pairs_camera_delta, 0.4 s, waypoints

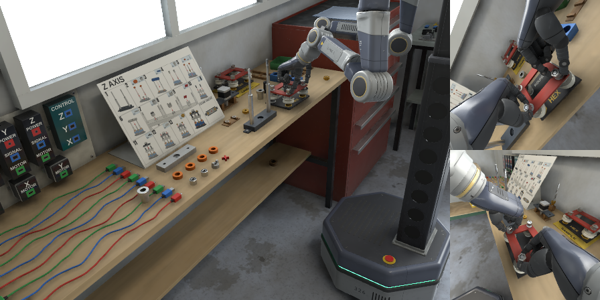R 311 -280 1615, 12 99 -2, -99 12 -5, 5, tips 15 32 125, 16 60 127, 6 43 75, -10 40 66, -21 39 59. L 245 -234 1548, -10 92 38, 64 35 -69, 5, tips 15 -32 125, 16 -61 127, 6 -43 74, -10 -40 66, -21 -39 60. Base. Camera 698, -8 -85 -51

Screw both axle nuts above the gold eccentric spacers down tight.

R: position x=+2 y=+2 z=+0 rotation rx=+2.5 ry=+26.8 rz=+15.4 grip=-5 thumb thumb_x=+2 thumb_y=+14 thumb_z=-4 index index_x=+2 index_y=-14 index_z=-5 middle middle_x=+0 middle_y=+0 middle_z=-4 ring ring_x=+0 ring_y=+0 ring_z=-4 little little_x=+1 little_y=+0 little_z=-3 | L: position x=+1 y=+2 z=-1 rotation rx=+2.4 ry=+27.6 rz=+16.4 grip=-5 thumb thumb_x=+0 thumb_y=-13 thumb_z=-4 index index_x=+2 index_y=+15 index_z=-6 middle middle_x=+0 middle_y=+0 middle_z=-4 ring ring_x=+0 ring_y=+0 ring_z=-4 little little_x=+1 little_y=+0 little_z=-3
